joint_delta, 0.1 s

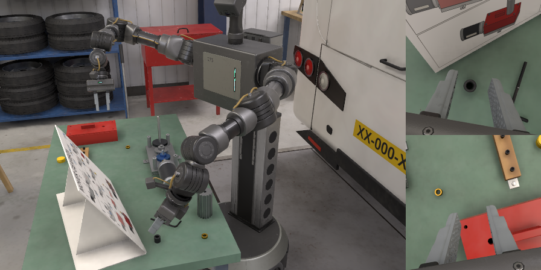R joints 119 61 -113 114 -62 15 -91, 520 -331 1006, 23 35 -91, 84 -54 0, 33. L joints 95 28 -119 40 -45 43 -119, 752 334 905, 27 -45 -85, -87 -50 0, 39. Torso joints 689. Base. Camera 1262 1070 1633, -62 -65 -45, -72 69 -1

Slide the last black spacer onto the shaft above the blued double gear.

L479497501491516497500500 B500500500
